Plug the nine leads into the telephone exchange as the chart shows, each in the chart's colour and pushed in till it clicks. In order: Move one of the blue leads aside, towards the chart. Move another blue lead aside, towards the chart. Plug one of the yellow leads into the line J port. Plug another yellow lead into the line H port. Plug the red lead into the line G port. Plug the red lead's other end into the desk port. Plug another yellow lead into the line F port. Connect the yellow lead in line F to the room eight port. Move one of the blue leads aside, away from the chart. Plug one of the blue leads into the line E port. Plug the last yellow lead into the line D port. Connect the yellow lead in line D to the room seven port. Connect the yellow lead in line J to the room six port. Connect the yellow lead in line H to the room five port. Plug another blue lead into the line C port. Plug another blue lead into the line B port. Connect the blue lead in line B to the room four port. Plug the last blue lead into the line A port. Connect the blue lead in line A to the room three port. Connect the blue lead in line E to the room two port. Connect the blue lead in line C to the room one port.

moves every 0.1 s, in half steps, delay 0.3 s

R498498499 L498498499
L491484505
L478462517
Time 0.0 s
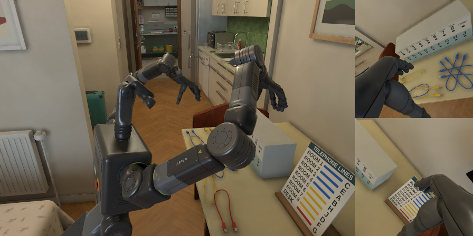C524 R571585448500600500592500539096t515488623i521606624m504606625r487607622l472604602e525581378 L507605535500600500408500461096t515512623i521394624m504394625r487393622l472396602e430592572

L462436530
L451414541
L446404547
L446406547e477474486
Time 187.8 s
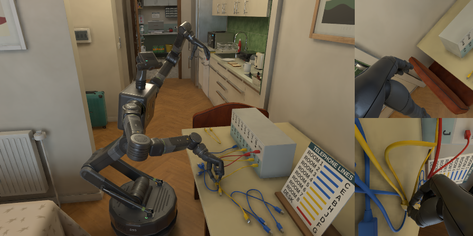C524 R538688479500566425600499500000t516537623i516556624m507543573r490540565l478539558e449636472 L533575666500600500401500516096t515512623i521394624m504394625r487393622l472396602e486585718

Rt501509497i502490497m500500499r500500499l501501500
R497498500500500500500t502518493i503480493m500500497r500500497l501501498
Rt503525490i505472489
Rt503525490i505473489m500500497r500500497l501500497
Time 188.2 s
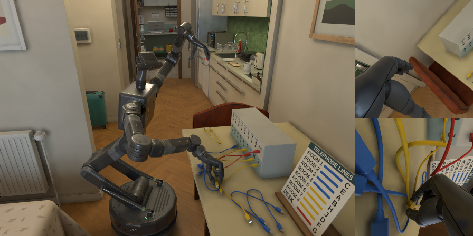C524 R537691479500565424600500501004t515535625i515563626m507544575r490540566l478539559e450637473 L533575666500600500401500516096t515512623i521394624m504394625r487393622l472396602e486584718

R500498500t503525489m500500497r500500497
Rm500500497l501500498
Rt504526489i505474488m500500497r500500497l500500498
Rt504518494i504481493m500500497l500500498
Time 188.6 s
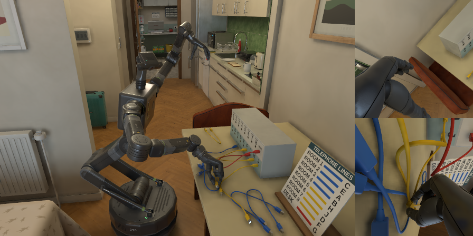C524 R537691479500565424600500501002t514536624i516560625m507544571r490540562l479539556e449637473 L533575666500600500401500516096t515512623i521394624m504394625r487393622l472396602e486584718

Rt504514496i503485495
R499498501t503510497i501489496m499500500r500501500l501500500
R499496501t502502499i499496498m500500504r500501504l500500503
R499484501t502496500i499502500m500500503r500500504
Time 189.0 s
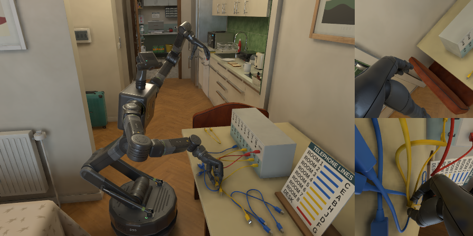C524 R537690478500565424600500500001t513536624i517560626m507544567r490540559l479539554e450637473 L533575666500600500401500516096t515512623i521394624m504394625r487393622l472396602e486584718

R500470500503500500500t502496500i499502500m500500502r500499503
R499454499517500500500t501497500i499502500m500500502r500500502l500500502
R497442497533500499500r500500502
R497438494544500500500m500500502l500500502
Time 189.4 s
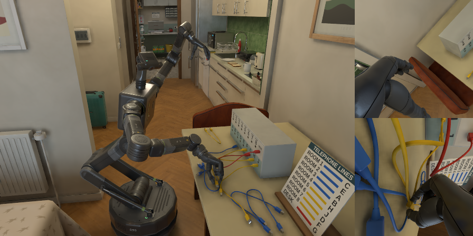C524 R537689479500566425600500501006t514532624i516562625m507544570r490540563l479539556e449636472 L533575666500600500401500516096t515512623i521394624m504394625r487393622l472396602e486584718

R499446493547500500500m500500502r500500502
R500458494540500498500l500500501
R497472497527500499500m500500502
R497484500514500500500
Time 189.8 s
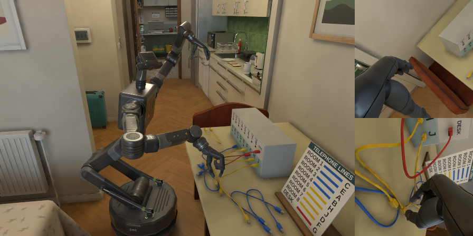C524 R537677478500585447600500501008t515531624i515563625m507544572r490540565l478539559e442631471 L533575666500600500401500516096t515512623i521394624m504394625r487393622l472396602e486584718

hold
hold
hold
hold
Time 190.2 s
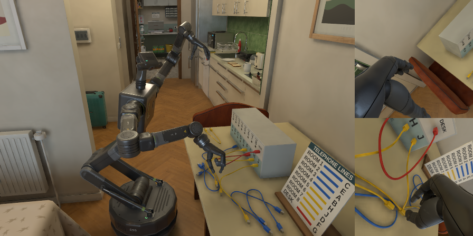C524 R537673478501591458600500501008t515530624i515563625m507544574r490540566l478539559e439630470 L533575666500600500401500516096t515512623i521394624m504394625r487393622l472396602e486584718

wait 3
R506512503496500493500t500497500i500502500
R513526505493502484500
R518536508491504479500i500502500
R520536509488502476500
R515536507491502479500
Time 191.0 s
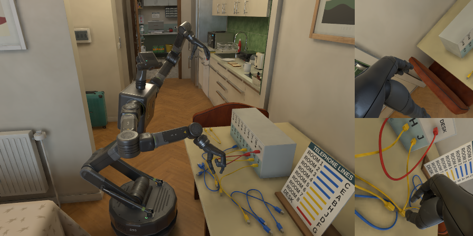C524 R538676478503590456600496500010t515529624i515564625m507544574r490540566l478539559e439630470 L533575666500600500401500516096t515512623i521394624m504394625r487393622l472396602e486584718

R508534506495500486500
R504526504
R500516503
R496506501
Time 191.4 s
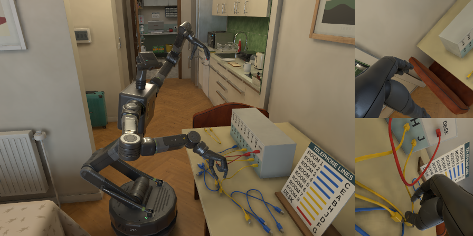C524 R543684479516585450598481499012t515528624i515565625m507544574r490540566l478539559e440634470 L533575666500600500401500516096t515512623i521394624m504394625r487393622l472396602e486584718

R489504500t501500501
R484504498
R482506498500502500500t503498501
R480506499t503496501
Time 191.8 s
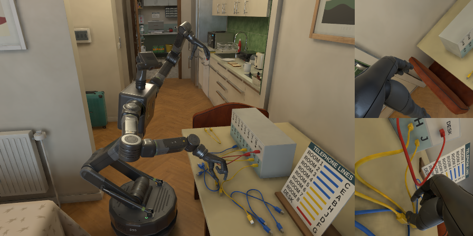C524 R543686480518585450598479500011t513529624i515565625m507544574r490540566l478539559e440635470 L533575666500600500401500516096t515512623i521394624m504394625r487393622l472396602e486584718

R479506498t503494501
R482506498t504492502
R487504498t504491502
R493484498503500503500t504494501
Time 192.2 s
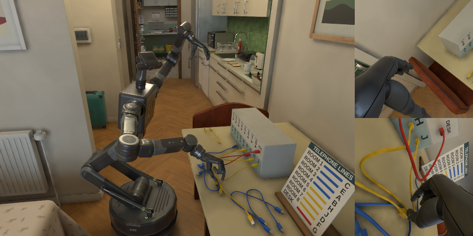C524 R540687480518584449598479499006t513534623i515565625m507544574r490540566l478539559e438635470 L533575666500600500401500516096t515512623i521394624m504394625r487393622l472396602e486584718

R493460498503500506500
R483444497507500519500t499501500
R473442498511498529500t498503500
R475452499511498526500t498504499
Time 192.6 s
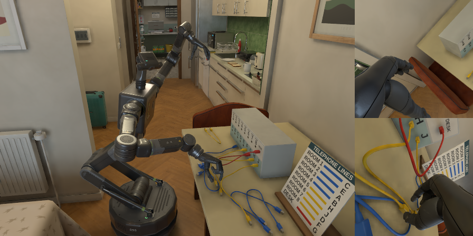C524 R537684480516585451598481499016t517524625i515565625m507544574r490540566l478539559e435634470 L533575666500600500401500516096t515512623i521394624m504394625r487393622l472396602e486584718

R482468501509500519500
R490484501
hold
hold
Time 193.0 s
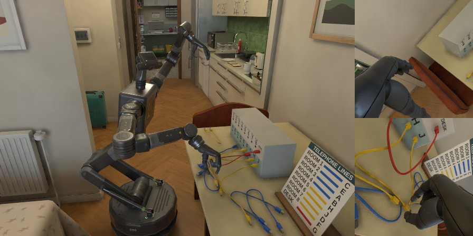C524 R532675479502590456600497499012t516527624i515565625m507544574r490540566l478539559e434631470 L533575666500600500401500516096t515512623i521394624m504394625r487393622l472396602e486584718

hold
hold
hold
R500496500
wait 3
R504508504490498501500t500501500i500498500e511496500
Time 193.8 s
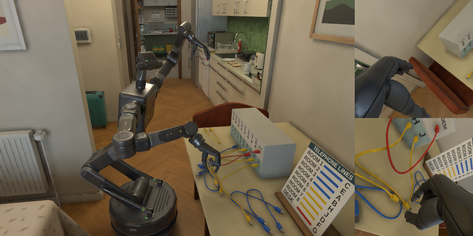C524 R532674479500591458600500499012t515528624i515565625m507544574r490540566l478539559e435631470 L533575666500600500401500516096t515512623i521394624m504394625r487393622l472396602e486584718

R508520506479496501500t500508498i501491498m500500498r500501498l501500499
R513528507470496501500t500501500i500498500m499500500r500501500l501500500
R514532506467498501500t500509498i501491498m500500498r500500499l500500499
R514536506466498499500t499497501i499504501m500500501r500500501l500500501
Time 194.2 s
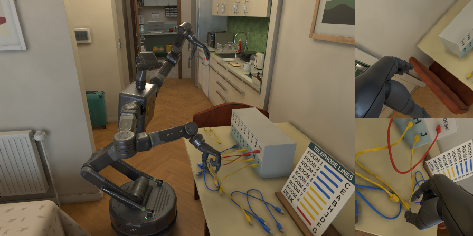C524 R533676480500587451600500500008t515530624i516563625m507544574r490540566l479539559e437630470 L533575666500600500401500516096t515512623i521394624m504394625r487393622l472396602e486585718

R513536507466496499500
R507534507473496501500
R501528504483498500500t500498501
R496522501489500500500
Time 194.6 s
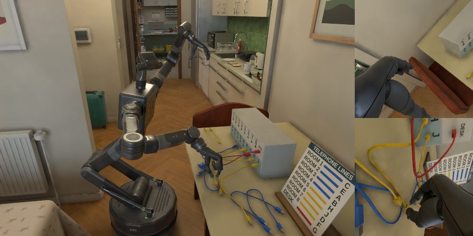C524 R536683480501573431600500502006t515532624i515561625m506544574r491540566l479539559e445634471 L533575666500600500401500516096t515512623i521394624m504394625r487393622l472396602e486585718

R494514500i500501500
R492508500497500500500
R489504500
R487504501
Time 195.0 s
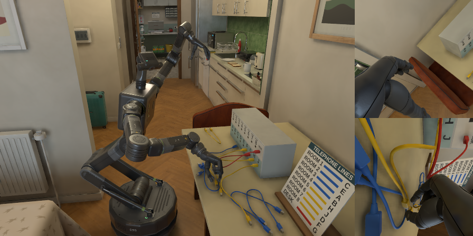C524 R536688480502566425600501503009t515530625i515563625m506544574r490540566l479539560e448636472 L533575666500600500401500516096t515512623i521394624m504394625r487393622l472396602e486585718

R487506501
R489506500
R489504500
R492502500
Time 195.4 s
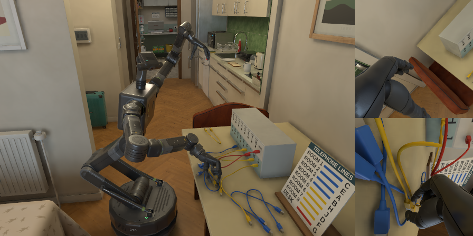C524 R534689480502565424600501503010t515530625i515565625m506544574r490540566l479539560e447637472 L533575666500600500401500516096t515512623i521394624m504394625r487393622l472396602e486585718

R494500500
hold
hold
Rt500504500i500498500
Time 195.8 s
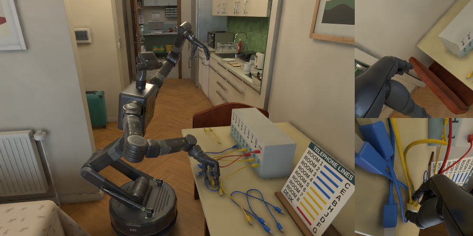C524 R532691480502566424600501503010t515530625i515564625m506544574r490540566l479539560e445637471 L533575666500600500401500516096t515512623i521394624m504394625r487393622l472396602e486585718

Rt500506500i500495500
Rt500506500
R499498501t500506500i500495500
Rt501505500i501495500
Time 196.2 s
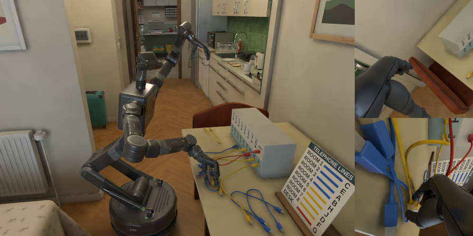C524 R532691480502566424600501503007t515531625i515564625m506544574r490540566l479539560e445637471 L533575666500600500401500516096t515512623i521394624m504394625r487393622l472396602e486585718

Rt501506498i501494498
Rt502515494i503484494m500500497r500500497l500500498
Rt503525489i504476489
Rt503526488i504476488m500500497l501500497
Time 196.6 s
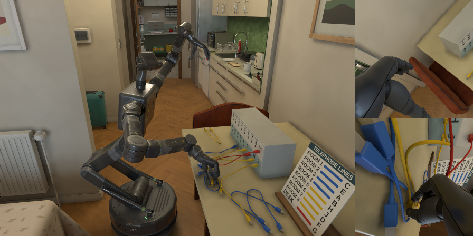C524 R532691480502566424600501503001t515536625i516560626m506544574r490540566l479539560e445637471 L533575666500600500401500516096t515512623i521394624m504394625r487393622l472396602e486585718

Rt503526489i503474488m500500497r499500497
Rt505525489i502474488m500500497l501501498
Rt508525489m500500497r500500497l500500498
Rt510525489i503475488m500500497r500500497l500500498
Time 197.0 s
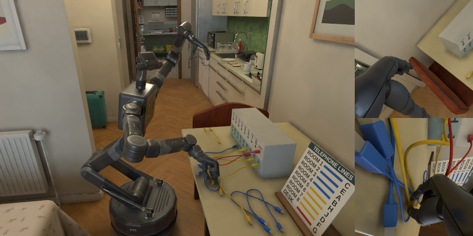C524 R532691480502565424600500503000t512538624i519558625m506544571r491540563l479539557e445637471 L533575666500600500401500516096t515512623i521394624m504394625r487393622l472396602e486585718

hold
Ri505476489m500500497r500501497l500501498
hold
Rm500500497r500501498l500501498
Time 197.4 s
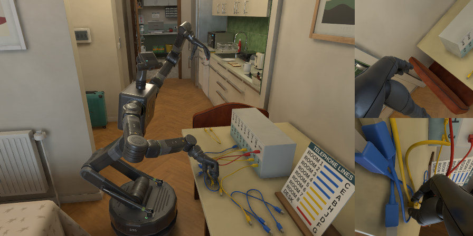C524 R532691480502566424600501503000t512537624i516558625m507544567r490540560l479540554e445637471 L533575666500600500401500516096t515512623i521394624m504394625r487393622l472396602e486585718

hold
hold
R503470503t505528487i505475488m500501499r500501499l500501499
R506438506500496503500t505529486i505474487
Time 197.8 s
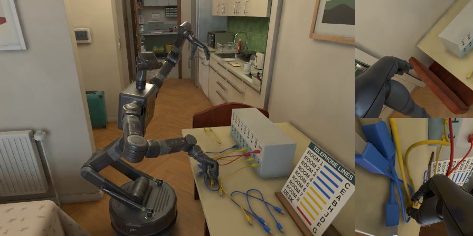C524 R532691480502566424600501503000t515537624i516558625m507544564r490541557l478541552e445637471 L533575666500600500401500516096t515512623i521394624m504394625r487393622l472396602e486585718

R507414510500484514500r499501499
R507404513498470527500t503529486i505472486r499501499e496460498
R507408513495462535500
R505422511490458539500
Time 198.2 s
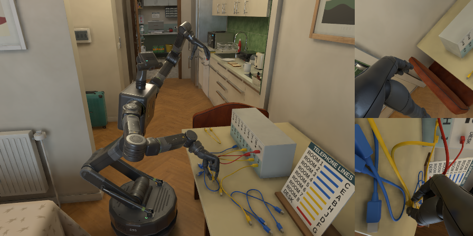C524 R533683481502566425600503505000t515537624i516558625m507545563r490542556l478542551e445635471 L533575666500600500401500516096t515512623i521394624m504394625r487393622l472396602e486585718

R505436514488458539500
R508442520486456538500
R509452530483456538500
R509462538479456536500
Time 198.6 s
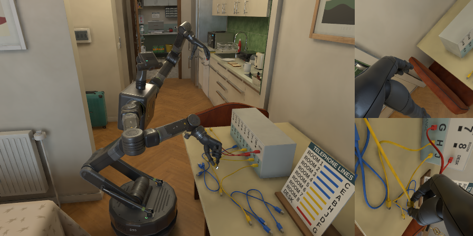C524 R535663484508562422588533535000t511538623i517558625m507545563r490543556l478542551e446627471 L533575666500600500401500516096t515512623i521394624m504394625r487393622l472396602e486585717

R510474546476456533500
R511484550474458530500
R510492551471458530500
R509500553470458529500
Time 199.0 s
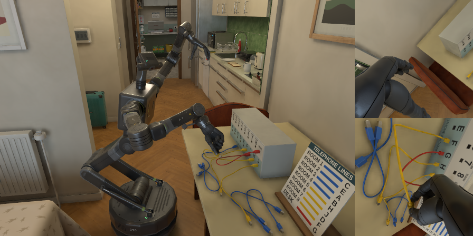C524 R538655490517555419564556552000t510539623i517558625m507545563r490543556l478542551e452623473 L533575666500600500401500516096t515512623i521394624m504394625r487393622l472396602e486585717

R511502550468458525500e543480522
R517500547465456522500
R527502538464456517500
R537506528463456516500
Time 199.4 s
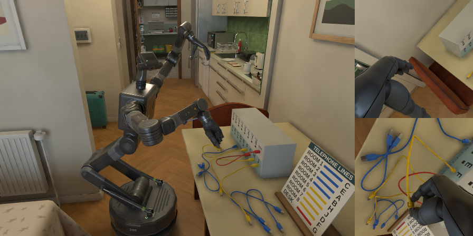C524 R541654501533543416532579553000t510539623i517558625m507545563r490543556l478542551e462620477 L533575666500600500401500516096t515512623i521394624m504394625r487393622l472396602e486585717

R548506513463458513500
R555506503463458510500
R561510500462456506500
R569514500462458503500
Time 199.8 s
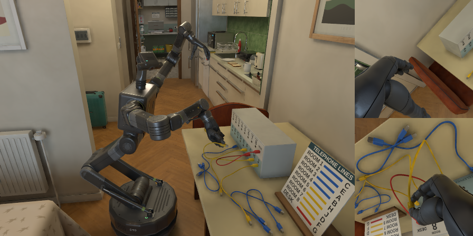C524 R549655508555526421506594535000t510539623i517558625m507545563r490543556l478542551e472617483 L533575666500600500401500516096t515512623i521394624m504394625r487393622l472396602e486585718

R583520504467466501500
R592522507477476499500e543506534
R576520508489486500500
R551512507
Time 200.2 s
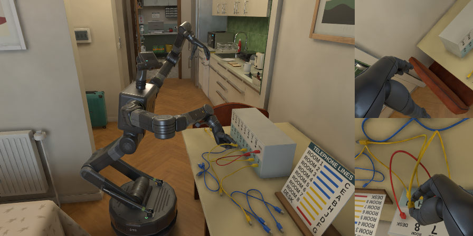C524 R564657509576508436495600507000t509539623i517558625m507545563r490543556l478542551e477618486 L533575666500600500401500516096t515512623i521394624m504394625r487393622l472396602e486584718

R524504502
hold
hold
hold
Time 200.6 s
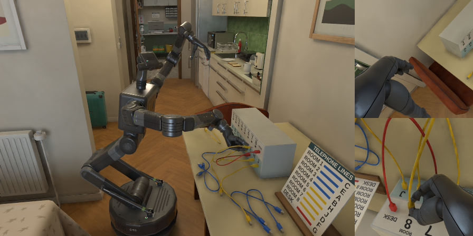C524 R580661511582504442495600499000t509539623i517558625m507545563r490543556l478542551e486620494 L534575666500600500401500516096t515512623i521394624m504394625r487393622l472396602e486585718

hold
hold
hold
Rt510527488i504472486
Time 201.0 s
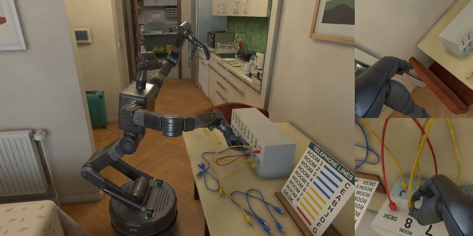C524 R580661510582504442495600499000t509539623i517558625m507545563r490543556l478542551e486620494 L533575666500600500401500516096t515512623i521394624m504394625r487393622l472396602e486585718

hold
R499498499
hold
hold
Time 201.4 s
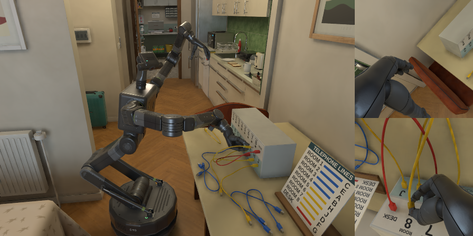C524 R580661510582504442495600500000t509539623i517558625m507545563r490543556l478542551e486620494 L533575666500600500401500516096t515512623i521394624m504394625r487393622l472396602e486585718

R497496500506498497500
R499496499513498493500
R497496497519498491500
R497496497521498491500
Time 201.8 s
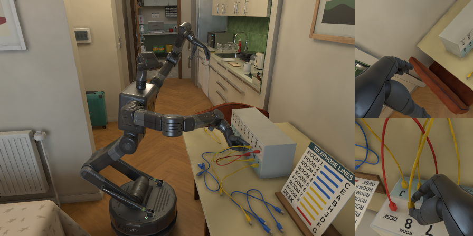C524 R580661510582504443495600500000t509539623i517558625m507545563r490543556l478542551e486620494 L533575666500600500401500516096t515512623i521394624m504394625r487393622l472396602e486585718

R500496497521496491500
R500496497519496491500
R499494499519496491500
R499494499521498491500
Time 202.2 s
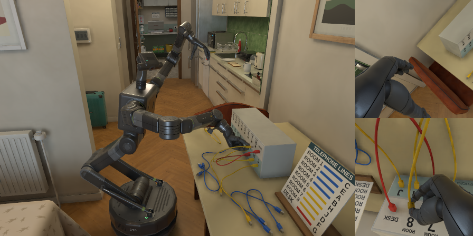C524 R580660510583507445502599514000t509539623i517558625m507545563r490543556l478542551e482621490 L533575666500600500401500516096t515512623i521394624m504394625r487393622l472396602e486585718

R499496499521498491500
R500496497519496491500
R499496499517496492500
R499496499513498493500
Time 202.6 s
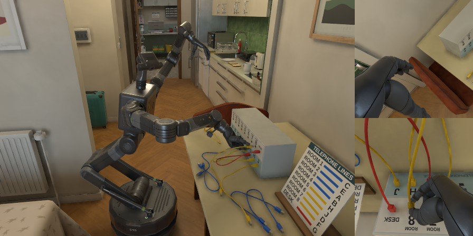C524 R580660510585509447508595529000t509539623i517558625m507545563r490543556l478542551e478623487 L533575666500600500401500516096t515512623i521394624m504394625r487393622l472396602e486585718

hold
hold
R497498500500500500500
hold
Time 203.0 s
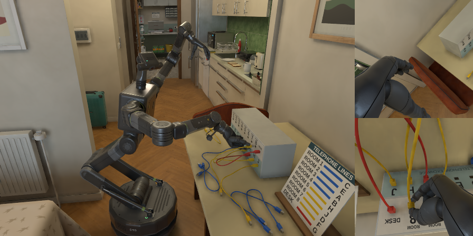C524 R580660510586510450512591539000t510539623i517558625m507545563r490543556l478542551e475625484 L533575666500600500401500516096t515512623i521394624m504394625r487393622l472396602e486585718

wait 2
R503500500497502497500
R506502500494502497500
R506502500
R506498500499500499500
